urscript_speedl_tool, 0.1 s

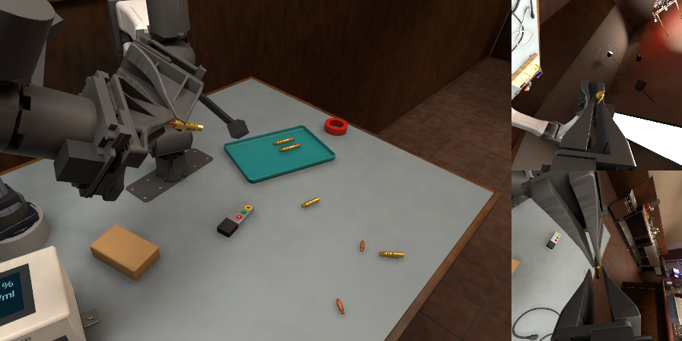R -95 219 360, 72 51 47, 56 -83 4, 19. L -77 233 383, -1 -14 -99, 52 -85 11, 9. Camera 527, 3 62 78, 100 -5 0

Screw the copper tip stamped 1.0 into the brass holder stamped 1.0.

speedl(in_tool([-0.018, 0.002, 0.003, -0.29, -0.06, -2.06]), a=5) # right
rq_move(181) # right
speedl(in_tool([0.000, 0.000, 0.000, 0.00, 0.00, 0.00]), a=5) # left
rq_move(240) # left
